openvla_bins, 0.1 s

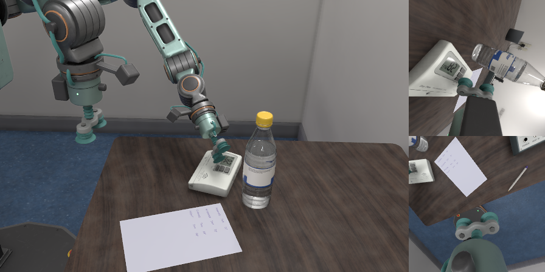R -191 -9 699, -2 84 54, -17 53 -83, 40. L 41 45 980, 38 84 -38, 24 -49 -84, 40. Camera 643, 1 -84 -54

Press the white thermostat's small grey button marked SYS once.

128 128 128 128 128 128 255 126 117 125 128 128 128 255
